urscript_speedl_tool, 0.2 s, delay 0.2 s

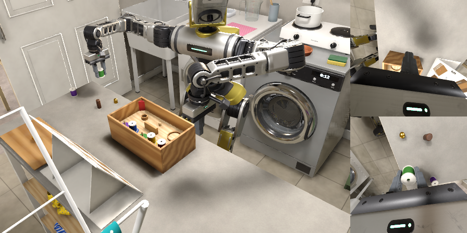R -400 716 1346, -1 100 0, -70 0 -72, 31. L 50 650 793, 0 100 0, -69 0 -72, 0. Base. Camera 852, -3 59 80, 100 5 0

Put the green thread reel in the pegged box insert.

speedl(in_tool([0.191, 0.059, -0.009, 0.00, 0.00, 0.00]), a=5) # right
rq_move(197) # right
speedl(in_tool([0.000, 0.000, 0.000, 0.00, 0.00, 0.00]), a=5) # left
rq_move(255) # left
set_base([0.000, 0.000, 0.00])
